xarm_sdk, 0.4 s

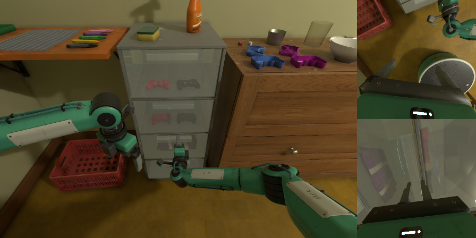R 732 -33 415, 100 -1 0, 0 0 100, 24. L 483 158 602, 0 0 -100, -49 -87 0, 109. Base. Head -3 40. Camera 139 -4 1066, 76 -4 -65, -5 -100 0
right.set_servo_cartesian([731.7, -33.4, 415.0, 90.0, 0.1, 89.4])
right.set_gripper_position(184)
left.set_servo_cartesian([482.7, 158.1, 602.1, 179.9, 0.0, -29.6])
left.set_gripper_position(840)
base.move(0.0, 0.0, 0.0)
head.move(-2.9, 40.2)

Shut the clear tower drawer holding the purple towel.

right.set_servo_cartesian([733.2, -33.1, 414.0, 90.5, 0.7, 89.4])
right.set_gripper_position(405)
left.set_servo_cartesian([482.7, 158.0, 601.9, 179.9, 0.0, -29.6])
head.move(-2.8, 40.2)
